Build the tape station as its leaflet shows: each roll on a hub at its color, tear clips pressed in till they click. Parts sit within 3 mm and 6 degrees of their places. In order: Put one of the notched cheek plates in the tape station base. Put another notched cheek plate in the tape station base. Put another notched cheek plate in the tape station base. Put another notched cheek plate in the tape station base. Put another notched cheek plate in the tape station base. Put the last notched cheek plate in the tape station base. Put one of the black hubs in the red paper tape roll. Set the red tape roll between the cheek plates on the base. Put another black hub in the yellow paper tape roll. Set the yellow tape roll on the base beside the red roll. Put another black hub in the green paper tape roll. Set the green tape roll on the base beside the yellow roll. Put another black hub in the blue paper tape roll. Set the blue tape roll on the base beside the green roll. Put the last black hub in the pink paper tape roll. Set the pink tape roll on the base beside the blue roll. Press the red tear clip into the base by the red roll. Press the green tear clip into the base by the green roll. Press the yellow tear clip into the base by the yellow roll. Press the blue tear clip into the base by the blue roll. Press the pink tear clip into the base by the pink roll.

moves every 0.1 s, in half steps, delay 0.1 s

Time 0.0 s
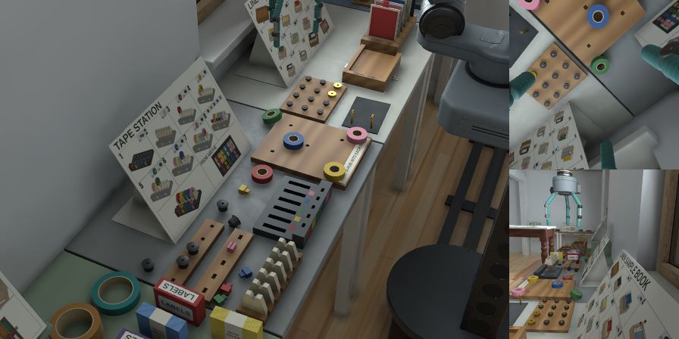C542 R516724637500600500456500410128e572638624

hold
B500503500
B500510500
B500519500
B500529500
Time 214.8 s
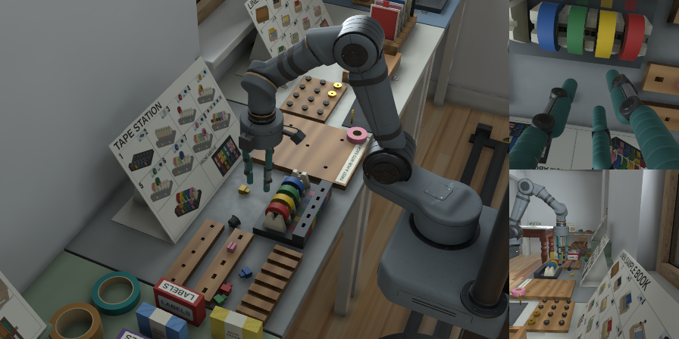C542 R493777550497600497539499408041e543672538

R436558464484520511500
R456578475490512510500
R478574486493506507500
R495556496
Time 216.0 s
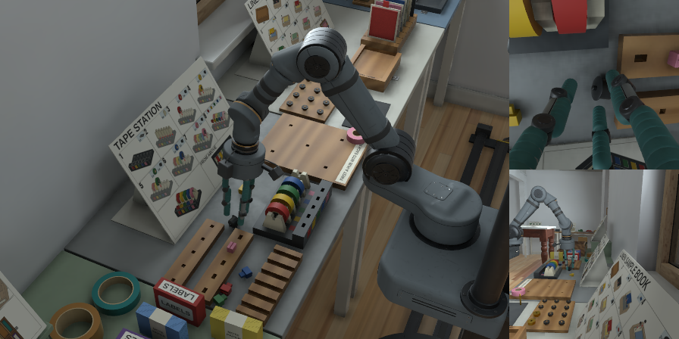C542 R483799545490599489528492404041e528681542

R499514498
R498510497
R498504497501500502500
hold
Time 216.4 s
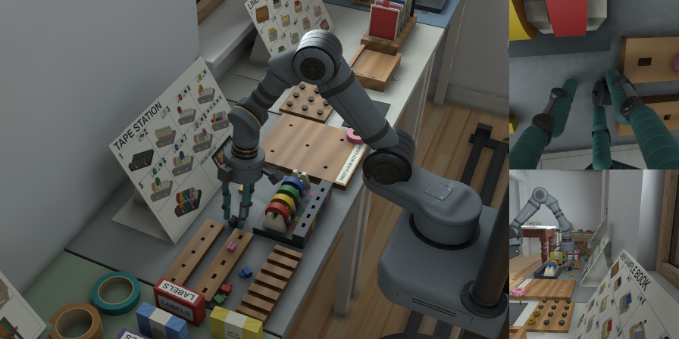C542 R482801544489599489528493404041e527682542

hold
hold
R500500500500500500481
hold
hold
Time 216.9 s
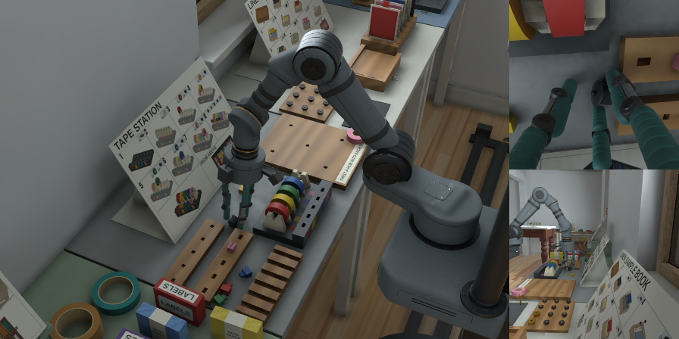C542 R482800544489599489528493404039e527682542

hold
hold
hold
hold
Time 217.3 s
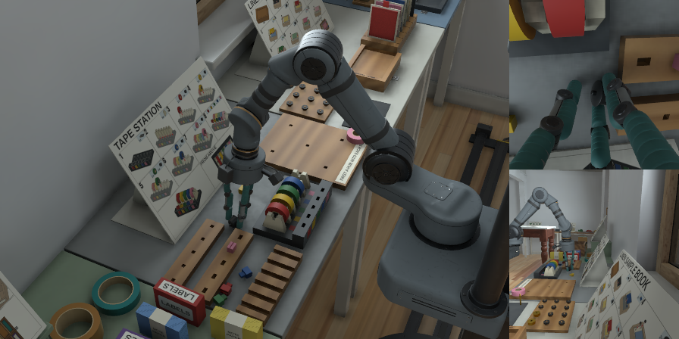C542 R482800544489599489528493404029e527682542

R500500500500500500490
hold
hold
hold
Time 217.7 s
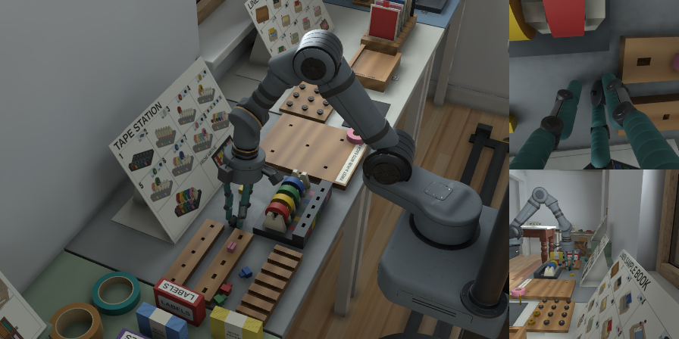C542 R482800544489599489528493404029e527682542

hold
R501478502
R503458505501502497500
R519460523509500489500
R532476546521498481500
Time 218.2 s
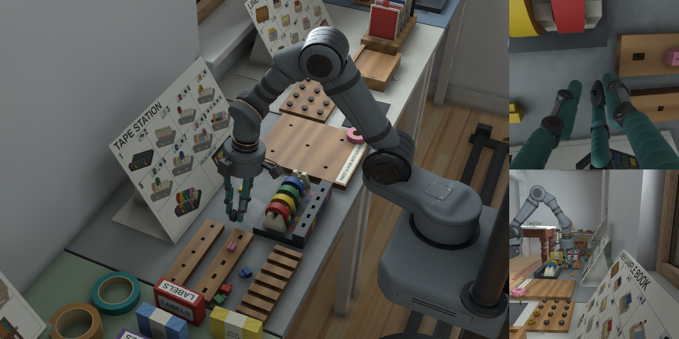C542 R484794546492599492528494404029e530679541

R539490560526498477500
R542498564529498475500
R543500565529496475500
R543500562532496476500
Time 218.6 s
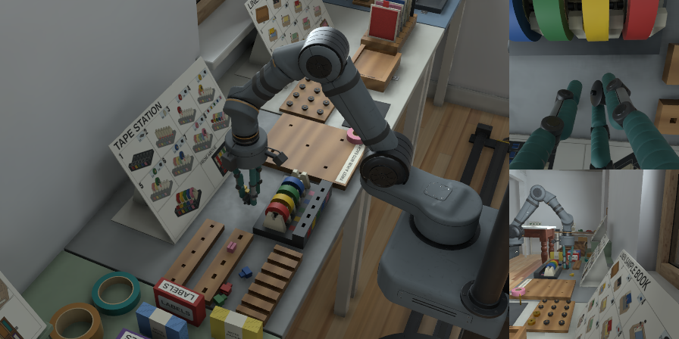C542 R493792560509599511530508405029e528679539

R542500564532498476500
R542498564530498477500
R542498564529496475500
R545498564529496475500
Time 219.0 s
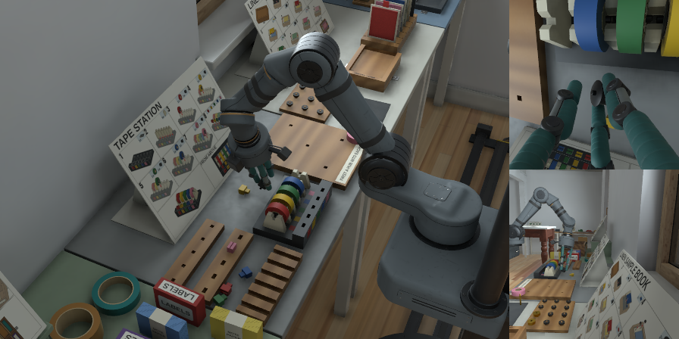C542 R503792574525591532535522409029e523682539

R543498562530496477500
R542498561529496475500
R542498561531496474500
R541498562530498477500
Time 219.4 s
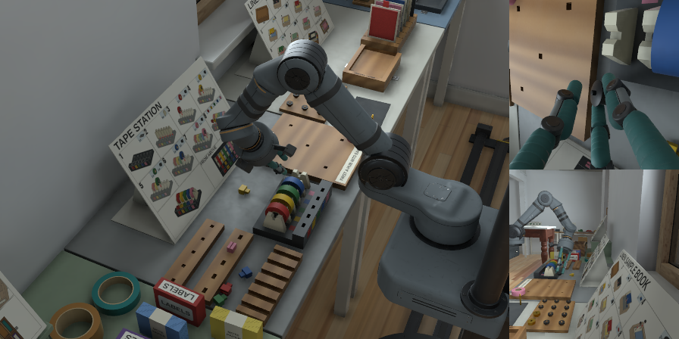C542 R512791587540576551542534416029e517688540

R542498561530496477500
R542496561529496475500
R542496561529496475500
R541496562529496475500
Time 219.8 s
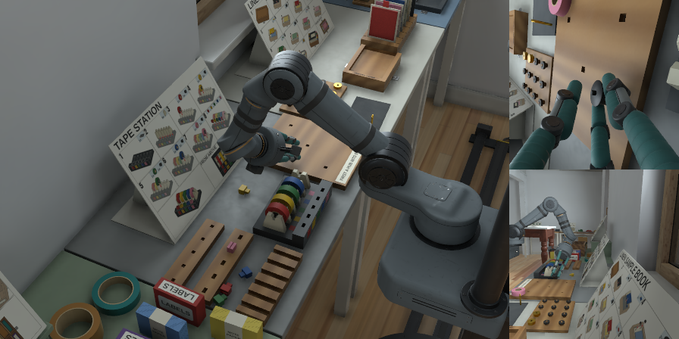C542 R521790601551556566551543425029e510697544

R542496561527496476500
R539500556527496479500
R530510543520498484500
R517520525514498488500
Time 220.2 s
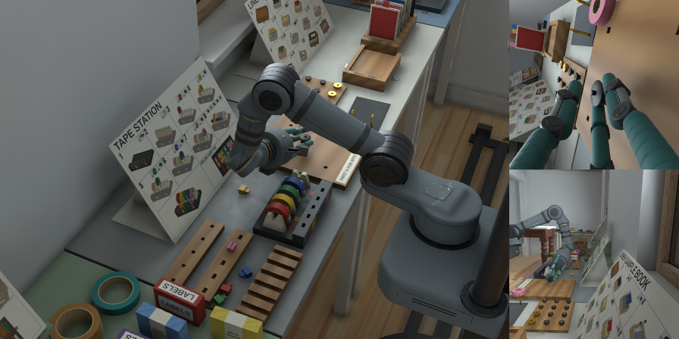C542 R530791613557533576559547435029e505709551

R508516511
hold
hold
hold
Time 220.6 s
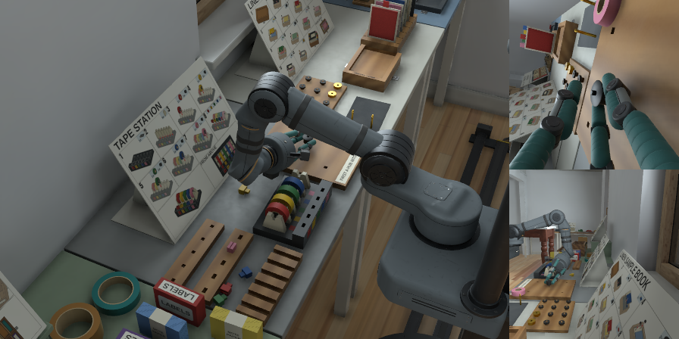C542 R530793614556531577560548436029e504713552

R500504500
R500508500497498499500
R502508499
R502508499
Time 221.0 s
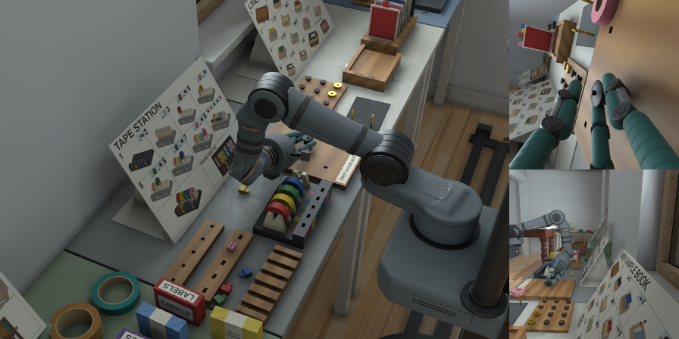C542 R530794614556532577561547436029e504714552

R499510498
R497510499
hold
R501502502500500500518
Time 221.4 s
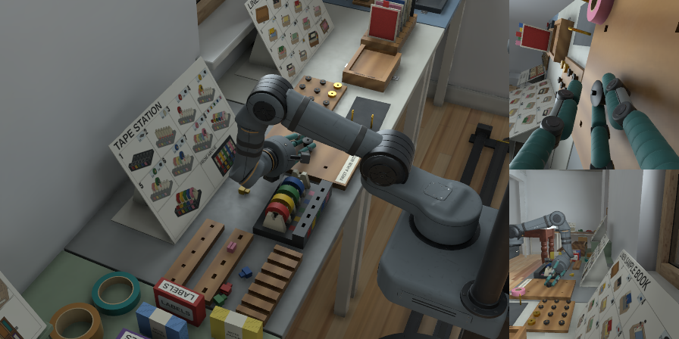C542 R530795614556531577561547436029e503716552

hold
hold
R500500500
hold
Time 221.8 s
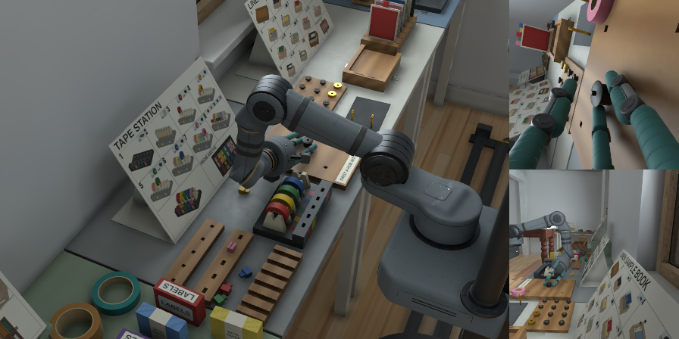C542 R530795614556531577561547436046e503716552

hold
R500500500498500501500
R501498502490500507500
R502496503480500514500
R505494504475502520500
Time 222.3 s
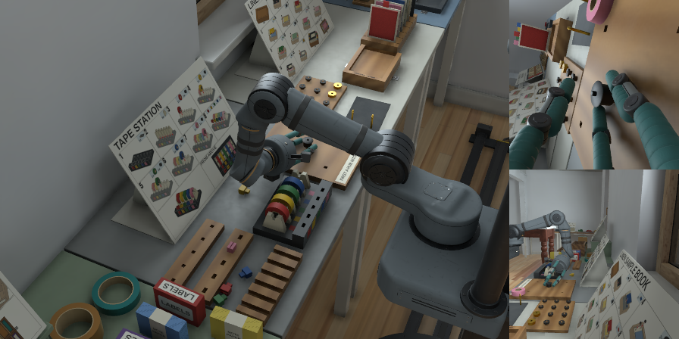C542 R530795614554540574559545433046e507709554

R505492504473502521500
R503492505470500521500
R503492505470500521500
R503492505477502519500
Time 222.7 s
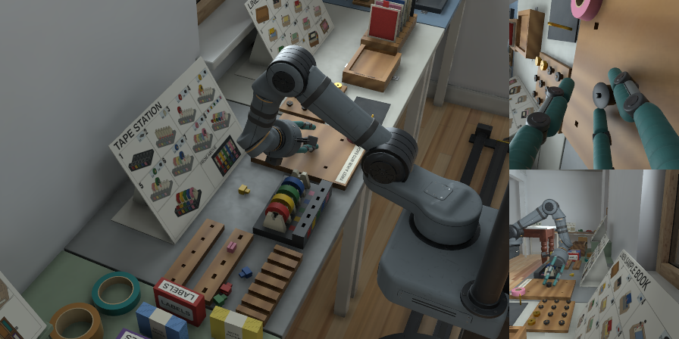C542 R531793615546563563552539424047e520694557

R502494503483502514500
R499498503490500507500
hold
hold
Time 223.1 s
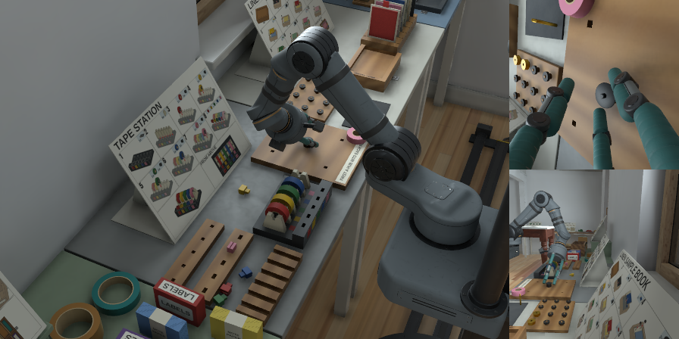C542 R531793616541571557549535421047e526689559

hold
R500498500500500500482
hold
hold
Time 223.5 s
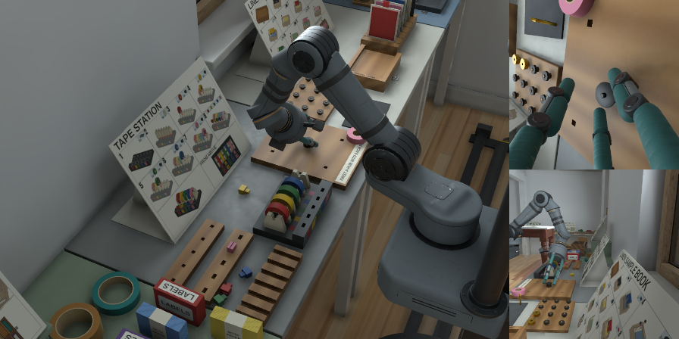C542 R531792616542571557549535420041e526689559

hold
hold
hold
R500502500500500500492
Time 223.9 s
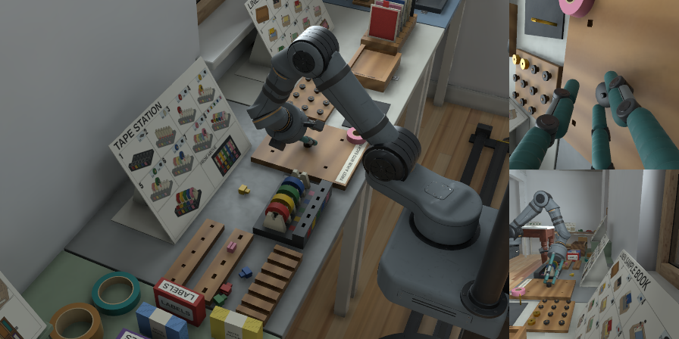C542 R531792616542571557549535420036e526689559

hold
hold
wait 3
R502480499500500500490
R508460502500502500500
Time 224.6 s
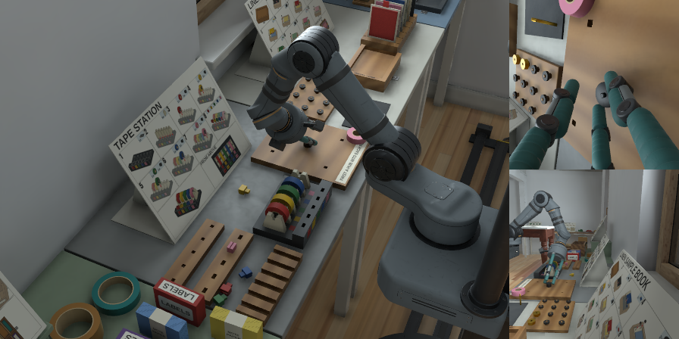C542 R531792616542571557549535421036e527688558

R539460507500512500500
R572472516502520499500
R591488522502526499500
R598496522500528500500
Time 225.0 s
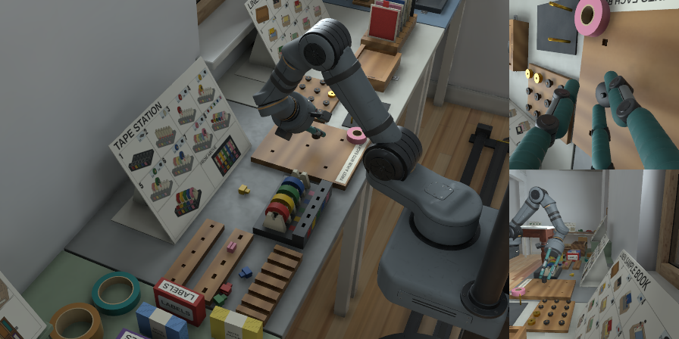C542 R542784618547570553541536416036e535683561

R600500521500528500500
R594500520500526500500
R572504516499520498500
R546508510499514498500
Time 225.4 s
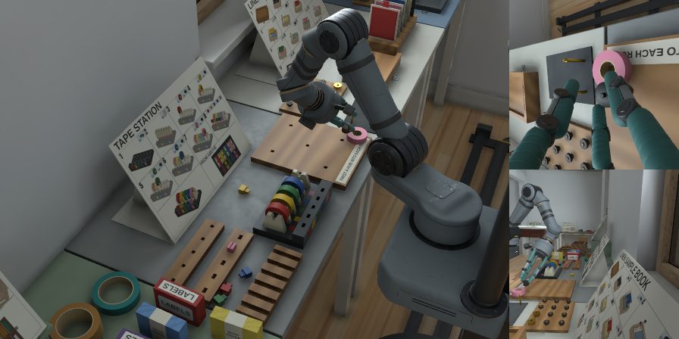C542 R563784623557571542523536409036e544683569

R522506504
R506500501502502499500
hold
hold
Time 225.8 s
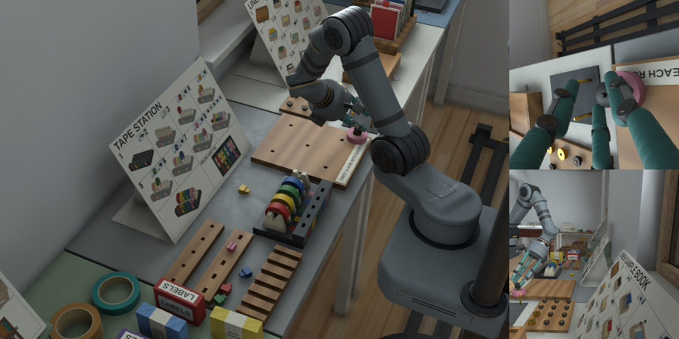C542 R567785623559570539519536408036e545684571

R498504501501500502500
R498506501499500503500
R498510501499498503500
R500512500
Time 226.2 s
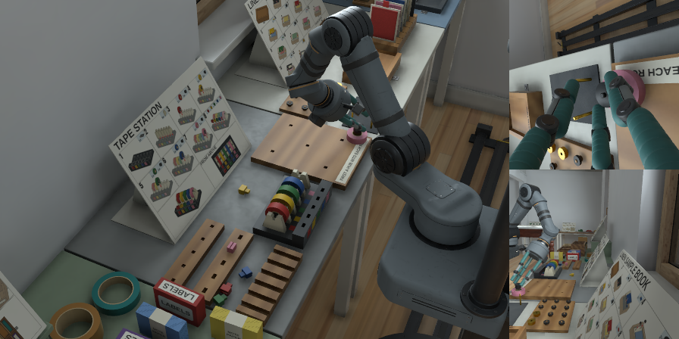C542 R567786624558571540519536409036e545684571

R499512498
R499512498
R500512500
R500510500
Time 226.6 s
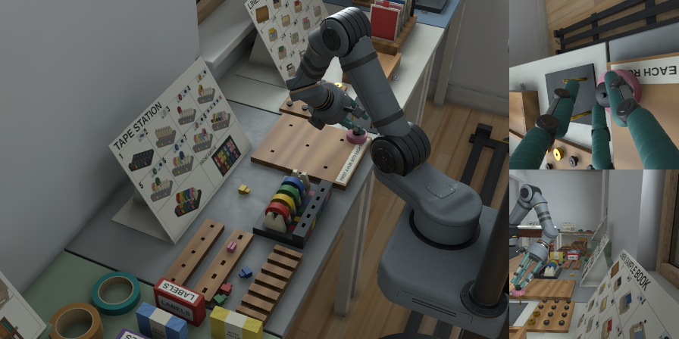C542 R567789624558571540519536409036e544685573

R500506500
hold
hold
R503498501500500500510
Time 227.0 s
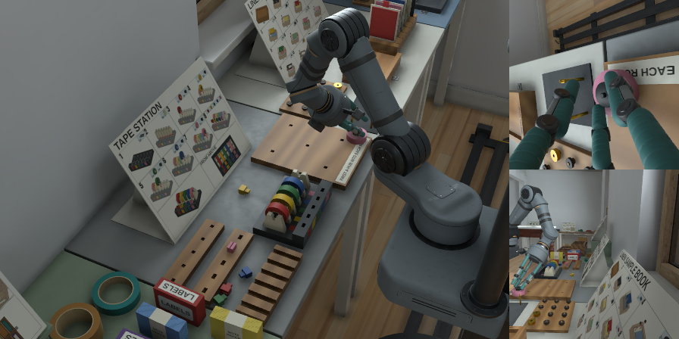C542 R567790624558571540519536409036e543686573

hold
R501498502
R500498500500500500540
R500490500502500496500
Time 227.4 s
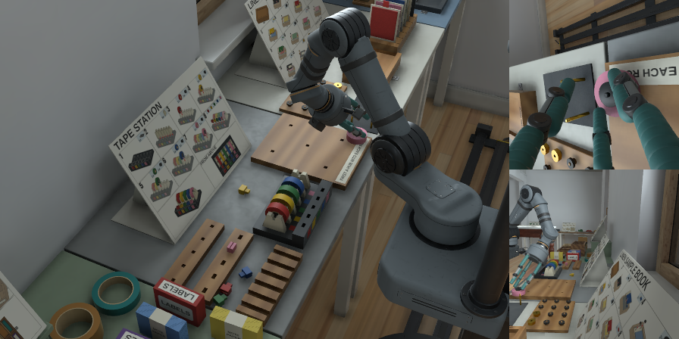C542 R567790624558571540519536409050e544686573

R500484500506500491500
R497486499512500482500
R497494499516500474500
R497496499519500472500
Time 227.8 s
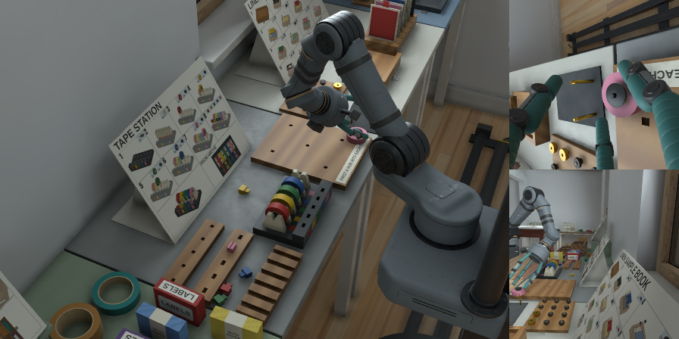C542 R567787624566560545524540412079e537690573

R497496499519500472500
R496496498519500472500
R496496498518500473500
R498502497512500479500
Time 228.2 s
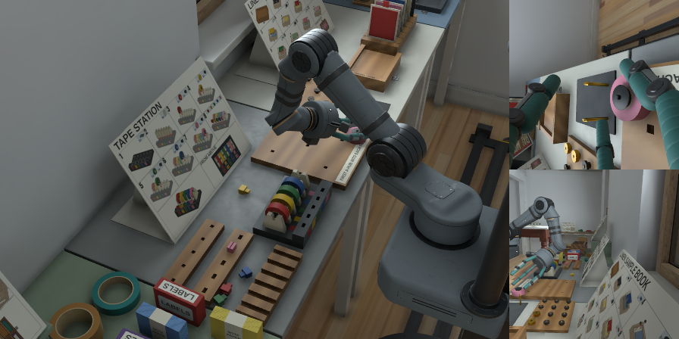C542 R566786623577538552532547418079e525702574

R499508498510500486500
hold
R500502500
hold
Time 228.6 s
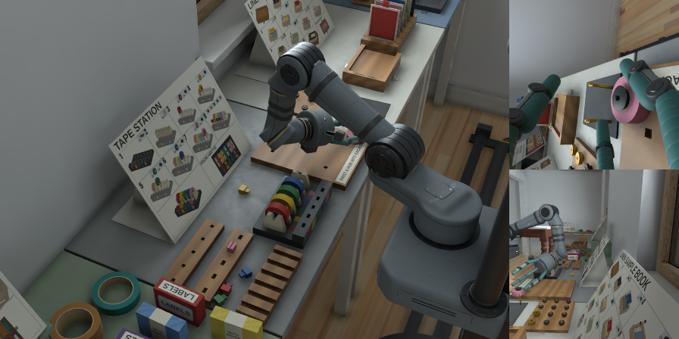C542 R566787623579531553535548420079e521708574

hold
R500506500499500498500
R500514500
R500518500
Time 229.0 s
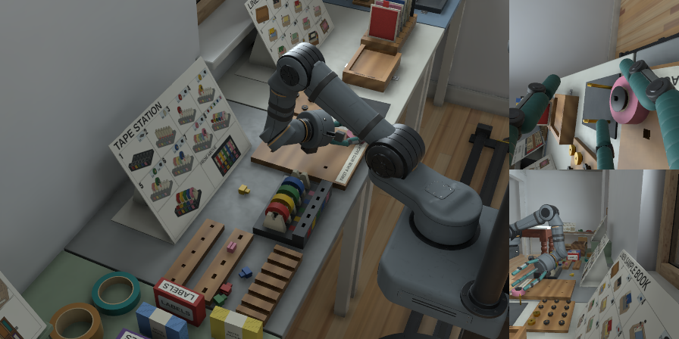C542 R566789623579530553536548420079e520709575

R500520500
R500518500
R499514498
R499508498
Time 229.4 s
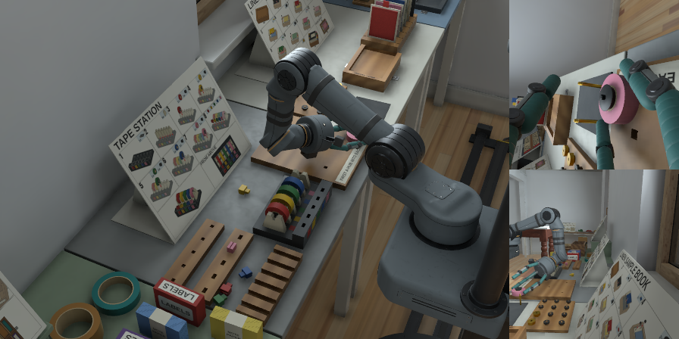C542 R566793623579530553536548420079e519713575

hold
hold
R500500500500500500480
hold
hold
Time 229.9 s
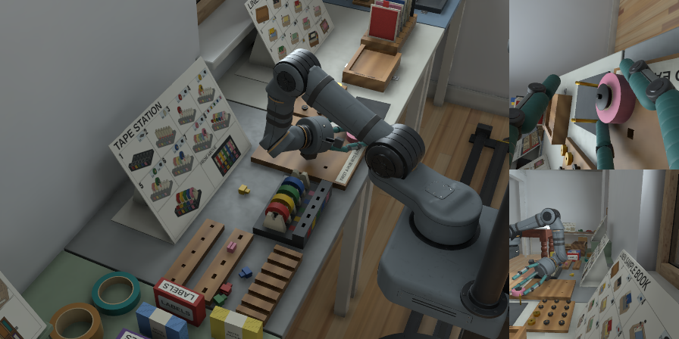C542 R566793623579530553536548420078e519713575

hold
hold
hold
hold
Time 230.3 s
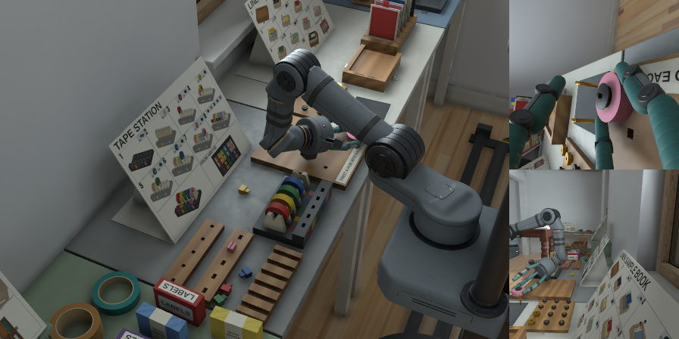C542 R566793623579530553536548420067e519713575

hold
R500500500500500500490
hold
hold
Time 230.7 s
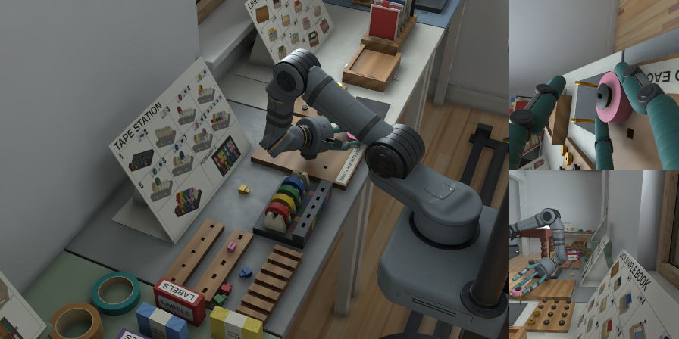C542 R566793623579530553536548420067e519713575

hold
hold
R500476500
R497456499498500504500
R485466493489498512500
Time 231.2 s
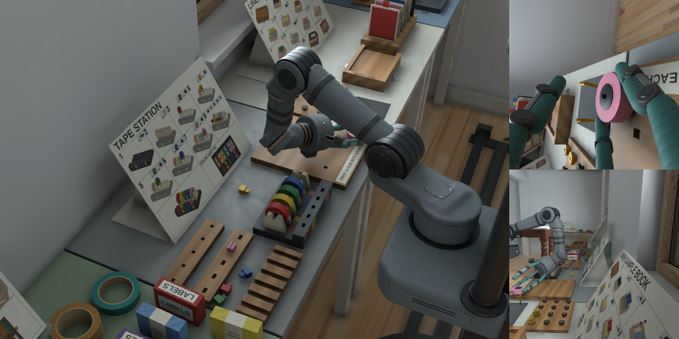C542 R566788623578532553535547419067e521708574

R475486488480496521500
R466498487476494524500
R465504485476494524500
R466504487475496527500
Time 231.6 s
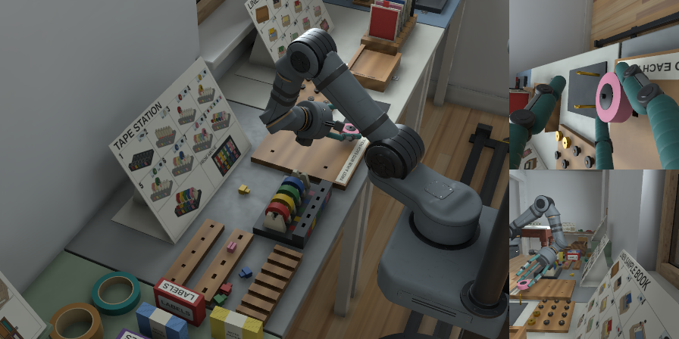C542 R559787620569553549532539414067e528694569

R466504487475496527500
R466504487475494527500
R467504484474494525500
R467504484474494525500
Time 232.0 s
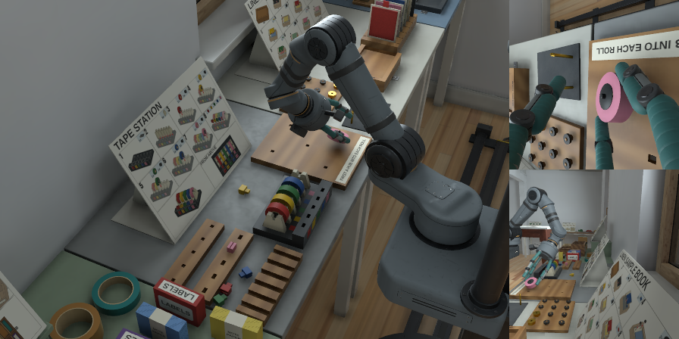C542 R552788616554574539529528408067e537684565

R466504487475494527500
R466502487475494527500
R468502486475496527500
R467502484473496528500
